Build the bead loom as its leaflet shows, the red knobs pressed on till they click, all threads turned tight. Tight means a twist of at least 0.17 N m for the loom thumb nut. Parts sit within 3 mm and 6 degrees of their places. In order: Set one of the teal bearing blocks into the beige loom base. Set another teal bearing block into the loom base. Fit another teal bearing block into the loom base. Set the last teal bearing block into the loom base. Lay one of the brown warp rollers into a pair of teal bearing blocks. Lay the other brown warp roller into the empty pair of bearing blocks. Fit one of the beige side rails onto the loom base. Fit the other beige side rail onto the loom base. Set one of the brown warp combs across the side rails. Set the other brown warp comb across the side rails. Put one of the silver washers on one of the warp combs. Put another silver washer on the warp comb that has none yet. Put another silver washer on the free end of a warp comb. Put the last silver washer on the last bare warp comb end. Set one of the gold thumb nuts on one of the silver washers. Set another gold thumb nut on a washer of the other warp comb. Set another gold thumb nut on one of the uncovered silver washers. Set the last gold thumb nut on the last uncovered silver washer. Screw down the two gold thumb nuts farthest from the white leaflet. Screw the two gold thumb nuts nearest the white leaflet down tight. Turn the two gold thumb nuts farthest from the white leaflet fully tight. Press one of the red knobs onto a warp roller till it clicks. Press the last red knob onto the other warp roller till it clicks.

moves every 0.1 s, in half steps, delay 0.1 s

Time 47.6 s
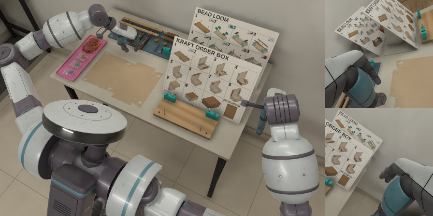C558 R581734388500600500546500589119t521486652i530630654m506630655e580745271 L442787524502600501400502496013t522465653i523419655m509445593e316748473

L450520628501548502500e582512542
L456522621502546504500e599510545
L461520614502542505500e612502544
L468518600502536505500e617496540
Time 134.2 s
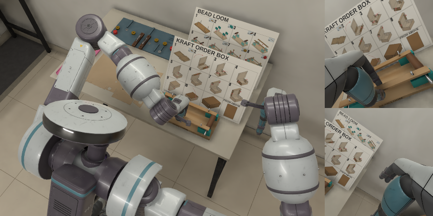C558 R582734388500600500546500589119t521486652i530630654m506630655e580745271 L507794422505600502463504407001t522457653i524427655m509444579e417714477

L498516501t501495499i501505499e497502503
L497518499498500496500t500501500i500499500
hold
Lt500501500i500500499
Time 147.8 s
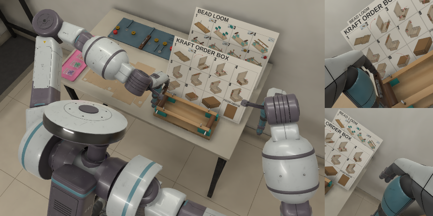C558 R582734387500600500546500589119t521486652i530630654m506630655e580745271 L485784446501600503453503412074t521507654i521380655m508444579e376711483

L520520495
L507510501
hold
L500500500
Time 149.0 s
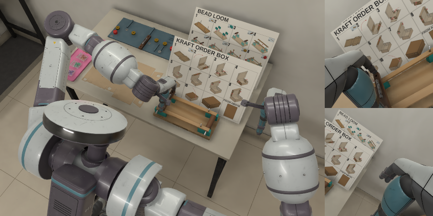C558 R582734388500600500546500589119t521486652i530630654m506630655e580745271 L491789444503600504452505412074t521507654i521380655m508444579e383714484

L499514498e503502501
L500512500e504498498
L500510500
L500512500
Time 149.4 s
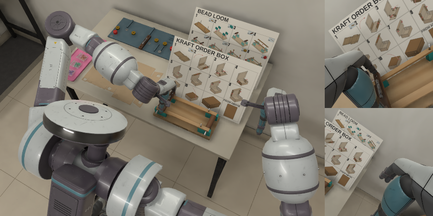C558 R582734388500600500546500589119t521486652i530630654m506630655e580745271 L491791444503600503452505412074t521507654i521380655m508444579e383715484

L500512500
L500508500
hold
hold
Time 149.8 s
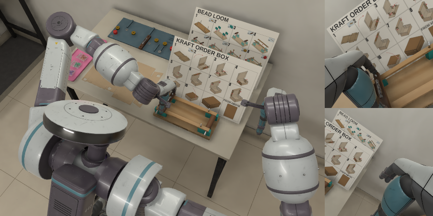C558 R582734388500600500546500589119t521486652i530630654m506630655e580745271 L491793444503600503452505412074t521507654i521380655m508444579e384716484

L500502500
L500506500
L500508500
L500508500501500502500t501489502i500511502
Lt500496501i500504501
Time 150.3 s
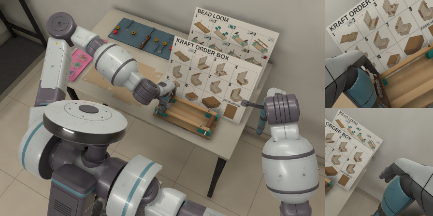C558 R582734388500600500546500589119t521486652i530630654m506630655e580745271 L491794444503600503452505412075t521507654i521380655m508444579e384717484

Lt500501500i500499500
hold
hold
L501502502t500501500i500500501
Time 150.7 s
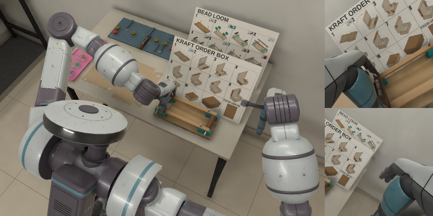C558 R582734388500600500546500589119t521486652i530630654m506630655e580745271 L491795444502600504452504412078t521509653i521377655m508444579e385717484

Lt500502500i500498500
L501500502t500505499i500494498m500501504
Lm500500507
Lm500500507
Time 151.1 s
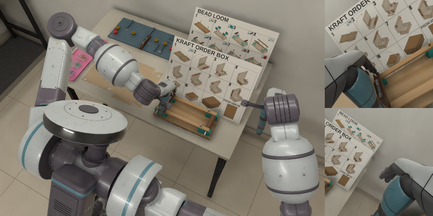C558 R582734388500600500546500589119t521486652i530630654m506630655e580745271 L491795444502600504452504412081t521511653i521375654m508445580e385717484

Lm500500507
Li501499500m500501506
Lm500501505
hold
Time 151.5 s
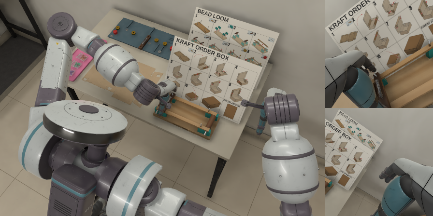C558 R582734388500600500546500589119t521486652i530630654m506630655e580745271 L491795444503600504452505412086t521514651i522370653m508445591e385717484

L500498500
L500486500m500500501
L498470501t500499501i500501501
L490450502e477472493
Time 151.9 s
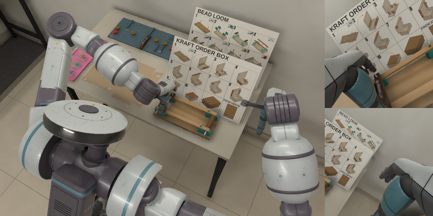C558 R582734388500600500546500589119t521486652i530630654m506630655e580745271 L491794444502600504452505412086t521514652i522370653m508446592e384717484

L476438506e458464490
L451442518498498501500e428470491
L428458535e396490494
L412480557e369514496
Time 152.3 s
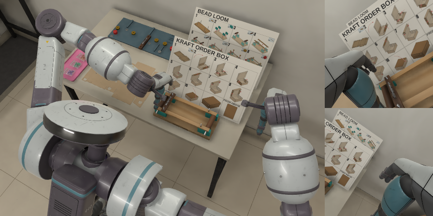C558 R582734387500600500546500589119t521486652i530630654m506630655e580745271 L487783446502600504453504412084t521513652i522372653m508446593e376711483

L409494576e355526491
L417500594498500501500e363536483
L433500605e375538480
L449500615e401540479
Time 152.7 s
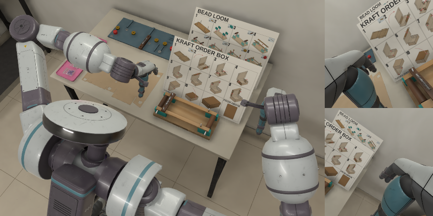C558 R581734388500600500546500589119t521486652i530630654m506630655e580745271 L469780460502600503453504412084t521513652i522371653m508446593e348715480

L460502621e421536481
L471502625501500502500e443532486
L478504626e460524489
L484512626e473524494
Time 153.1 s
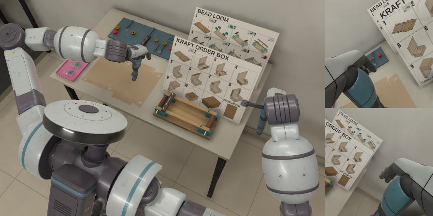C558 R582734388500600500546500589119t521486652i530630654m506630655e580745271 L460781484501600502453502412084t521513652i522371653m508446593e331723477

L489522626e487526499
L495532625e498528505
L499540623e506524508
L502544622e517524512
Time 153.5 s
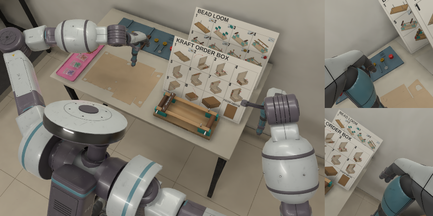C558 R582734387500600500546500589119t521486652i530630654m506630655e580745271 L457786513500600502453502412084t521513652i522371653m508446593e327728476

L504544621e524524515
L508546619e532522518
L509544617e537522519
L509540608e541520519
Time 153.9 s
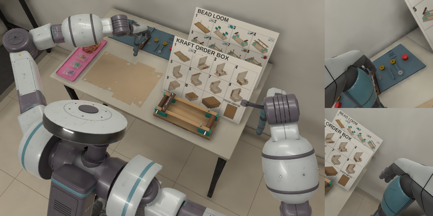C558 R581734388500600500546500589119t521486652i530630654m506630655e580745271 L457795538500600501453501412084t521513652i522371653m508446593e332732479

L510536594e541522519
Re499498498 L510524570e533512514
L507520545
L507504521
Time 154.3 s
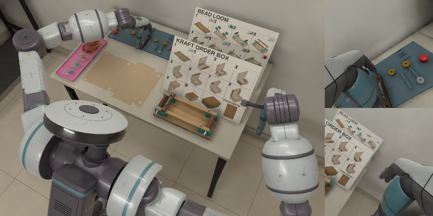C558 R582734388500600500546500589119t521486652i530630654m506630655e580746272 L458802556500600501453501412084t521513652i522371653m508446593e339736483

hold
hold
L502500499
hold
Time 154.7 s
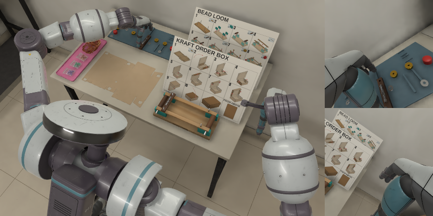C558 R582734388500600500546500589119t521486652i530630654m506630655e580745271 L458802557501600502453502412084t521513652i522371653m508446593e341737483

hold
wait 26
L500510500
L501522502
L501536502
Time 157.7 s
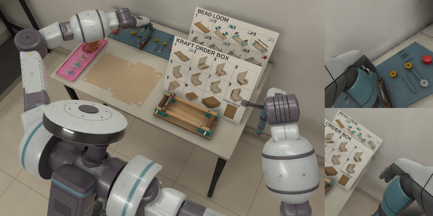C558 R582734388500600500546500589119t521486652i530630654m506630655e580745271 L458802557501600503453503412084t521513652i522371653m508446593e341737483

L501540502t500495501i499508502
L500532500t500492501i499511502
L500518500t500493501
L500506500500502500500t500498500i500501500
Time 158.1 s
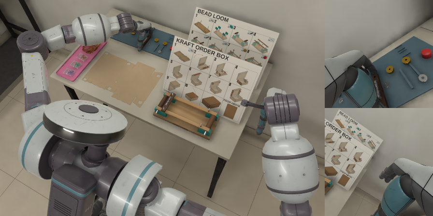C558 R582734388500600500546500589119t521486652i530630654m506630655e580745271 L459810557501600502453502412075t521508653i521379654m508446593e341740484

Lt500493502i501506502m500500499
Lt500488503i501512503m500501496
Lt500484503i501516503
Lm500500496
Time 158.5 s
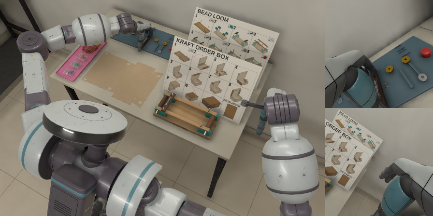C558 R582734387500600500546500589119t521486652i530630654m506630655e580745271 L459810557501600502452502412074t521508653i521379655m508446591e341741484

Lm500500496
L500502500m500500496
L498494496m500500496e500492500
L498480490e494482496
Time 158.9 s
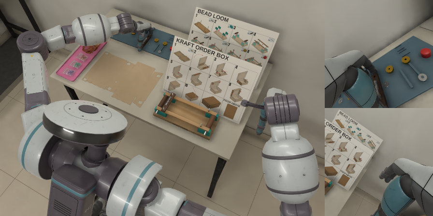C558 R582734387500600500546500589119t521486652i530630654m506630655e580745271 L459810557500600502452502412073t521507654i521379655m508446585e341741484

L494458472m500500496
L489436452
L482426427m500499497
Re501500502 L482418412e457464478
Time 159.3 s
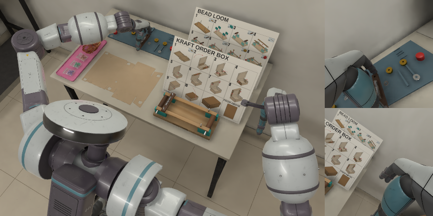C558 R582734388500600500546500589119t521486652i530630654m506630655e580745271 L457801550501600503452503412074t521507654i522379655m508446581e338737482

L484416402e459460477
L487416398m500499499e463460477
L490426395496498502500
L492440390
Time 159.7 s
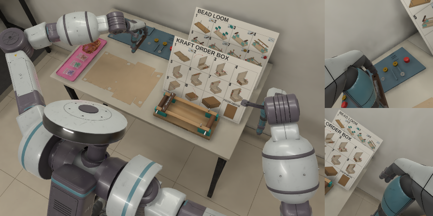C558 R582734388500600500546500589119t521486652i530630654m506630655e580745271 L454784530501600503452503412074t521507654i522379655m508445579e329730477

L498462383e478478486
L501480377e486478489
L508494371e500480496
L516498370e516478502
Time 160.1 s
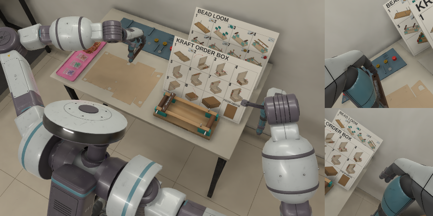C558 R582734388500600500546500589119t521486652i530630654m506630655e580745271 L454777506501600503453503412074t521507654i522379655m508444579e324725474

L527500370
L534502371
L545500375e571468521
L554502377e591458523
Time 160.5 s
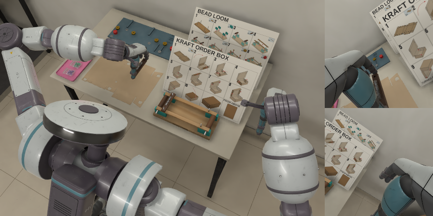C558 R582734388500600500546500589119t521486652i530630654m506630655e580745271 L459777480501600502453503412074t521507654i522379655m508444579e329721475

L566500383
L573502388500500500500e628488532
L581500398
L589504405
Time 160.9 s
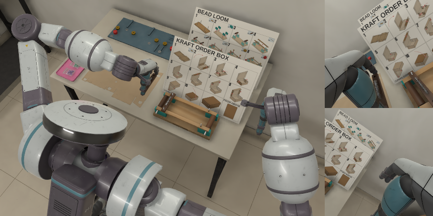C558 R582734387500600500546500589119t521486652i530630654m506630655e580745271 L473777457502600503453503412074t521507654i522379655m508444579e351714481

L597500413e655472503
L603500416t502485503i500515502e656474491
L609498425e652478482
L612502432e648484473
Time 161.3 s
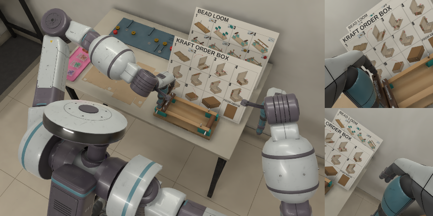C558 R582734388500600500546500589119t521486652i530630654m506630655e580745271 L493777439501600503453503412075t522507654i521380655m508444579e382710482

L614504442e638488466
L615508448e630494461
L611518454t499484502
L604530462
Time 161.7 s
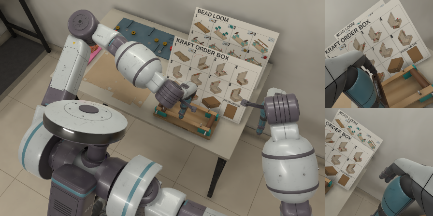C558 R582734388500600500546500589119t521486652i530630654m506630655e580745272 L516778427501600502453502412075t523507654i521380655m508444579e412708476

L586542472501500497500
L566544481e564524478
L542536490
L521522497
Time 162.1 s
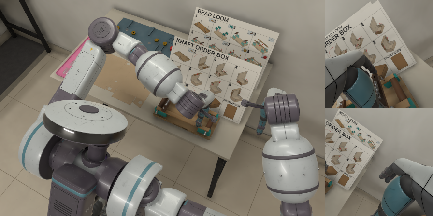C558 R582734388500600500546500589119t521486652i530630654m506630655e580745271 L533786422501600503453503412074t522507653i521380655m508444579e431712470

L506510499
L501504502
hold
hold
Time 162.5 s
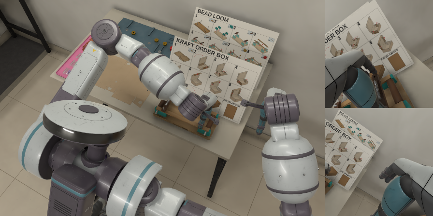C558 R581734388500600500546500589119t521486652i530630654m506630655e580745271 L535788421502600503453503412074t522507653i521380655m508444579e434714469

hold
L498500501498500496500
L498500501498502495500
L499504503
L501506502
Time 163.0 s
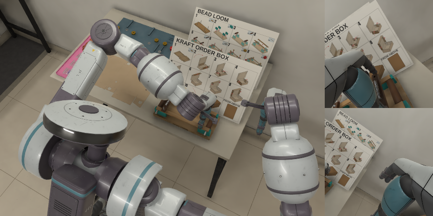C558 R582734388500600500546500589119t521486652i530630654m506630655e580745271 L535788421504600502453504412074t522507653i521380655m508444579e432715470

L500508500
L500510500
L500512500
L500512500
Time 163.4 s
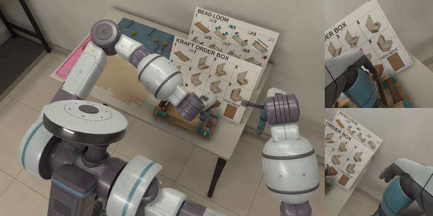C558 R582734387500600500546500589119t521486652i530630654m506630655e580745271 L535790421504600502453504412074t522507653i521380655m508444579e432716470

L500512500t498485502i501515502
L500512500
L500512500
L500508500
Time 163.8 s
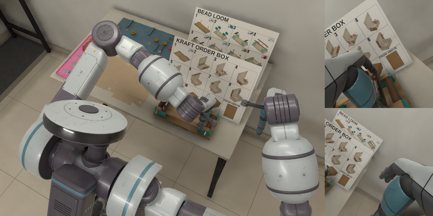C558 R582734388500600500546500589119t521486652i530630654m506630655e580745271 L535793421504600502453503412074t521507653i521380655m508444579e433718471

hold
Lt501485502
L500504500
hold
L500500500501500497500
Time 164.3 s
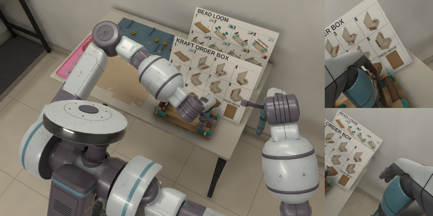C558 R582734388500600500546500589119t521486652i530630654m506630655e580745271 L535793421504600501453503412074t520507653i521380655m508444579e433718471

L499496498500498496500
L499492498501498493500e494490501
L499492498501498493500
L500494500
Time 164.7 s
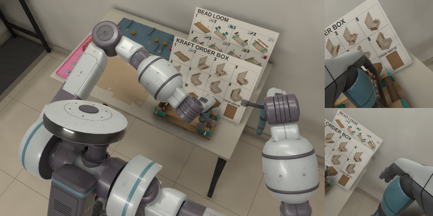C558 R582734388500600500546500589119t521486652i530630654m506630655e580745271 L535793421506600501453504412074t521507653i521380655m508444579e432718471

hold
hold
L500502500
L499506498
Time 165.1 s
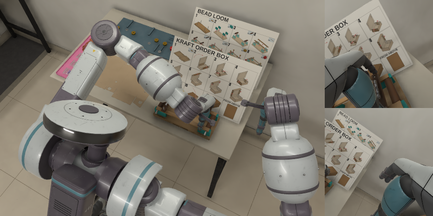C558 R582734388500600500546500589119t521486652i530630654m506630655e580745271 L535792421508600502454506411074t521507653i521380655m508444579e432717471

L501510497
L502510499
hold
Lt502485503
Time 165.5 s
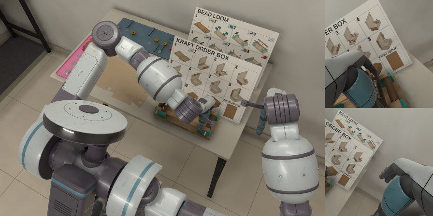C558 R582734388500600500546500589119t521486652i530630654m506630655e580745271 L535794421508600502454506412074t520507653i521380655m508444579e432718471

hold
hold
L500502500
L500504500497500499500
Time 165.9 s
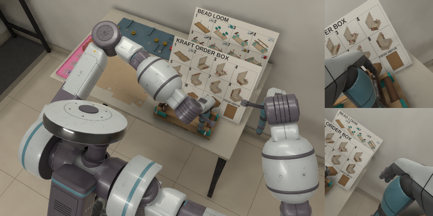C558 R582734388500600500546500589119t521486652i530630654m506630655e580745271 L535794421508600502454506412075t521507653i521380655m508444579e432718471

L500506500
L498508501499500498500t502486502i500513502
Lt501494501i500506501
Lt499500500i501500500
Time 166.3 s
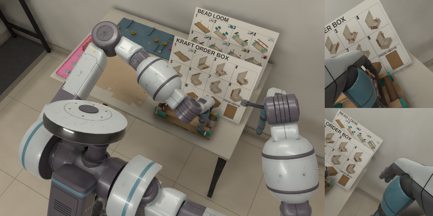C558 R582734388500600500546500589119t521486652i530630654m506630655e580745271 L535795421509600501454505412075t521507653i521380655m508444579e432719472

Lt499501500i500499500
hold
Lt500501500i500500501
L501500502t500501500i500499500
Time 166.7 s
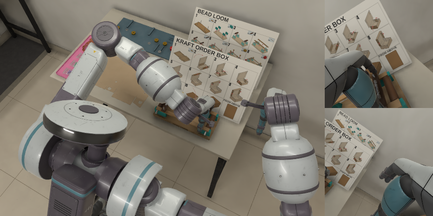C558 R582734388500600500546500589119t521486652i530630654m506630655e580745271 L535795421509600501454505412078t521509653i521377654m508444579e432719472

Lt500504499i500494499m500501502
Li500494498m500501507
Lt501502499m500500507
Lm500500508
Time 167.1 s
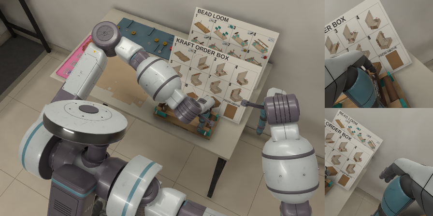C558 R582734388500600500546500589119t521486652i530630654m506630655e580745271 L535795421509600501454505412083t521513652i521373653m508445582e432720472

Li500496499m500500507
Lt500501500
Lm500500503
hold
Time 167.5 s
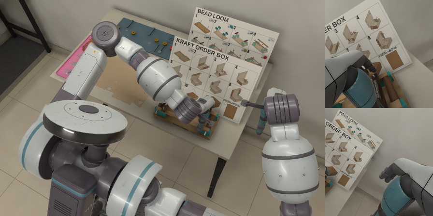C558 R582734388500600500546500589119t521486652i530630654m506630655e580745271 L535795421509600501454505412085t521514652i521371653m508445592e432720472

L500496500
L500486500
L500474500
L500464500e492476497
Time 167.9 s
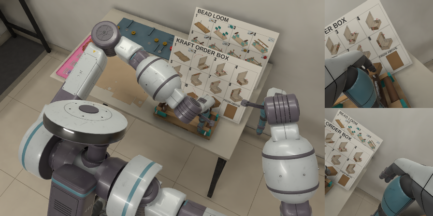C558 R582734388500600500546500589119t521486652i530630654m506630655e580745271 L535793421509600501454505411085t521514652i521370653m508446593e431719472

L500462500
L499466498
L499476498
hold
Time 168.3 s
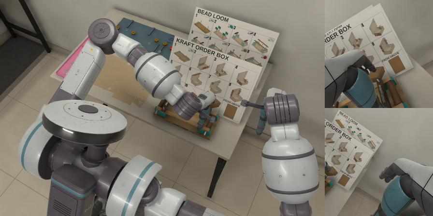C558 R581734387500600500546500589119t521486652i530630654m506630655e580745271 L534786421509600501454505411085t521514652i521370653m508446593e430715471

L501496502
hold
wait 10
L483500506t500497501i500503501
L459500512t500494502i500506502
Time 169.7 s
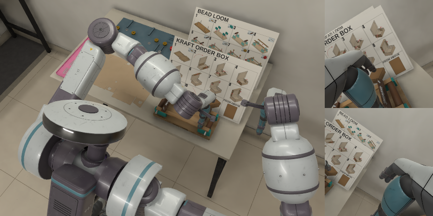C558 R582734388500600500546500589119t521486652i530630654m506630655e580745271 L535785421509600501454505411085t521514652i521370653m508446593e430714471

L427500524t500491501i500509502e434492528
L402500535t500490501i500510501e408492535
L384500544499500503500t500490500i500510500e386496540
L378500550t500490500i500509500e373504540
